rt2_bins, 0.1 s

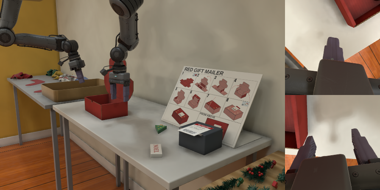R 334 -197 123, 0 0 -100, 28 -96 0, 70. L 296 177 162, 19 -19 -96, -71 -71 0, 0. Base. Camera -269 -1239 392, 57 80 -21, 82 -58 0

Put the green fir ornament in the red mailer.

0 136 112 126 128 128 137 65 128 128 128 128 128 128 254 128 128 128
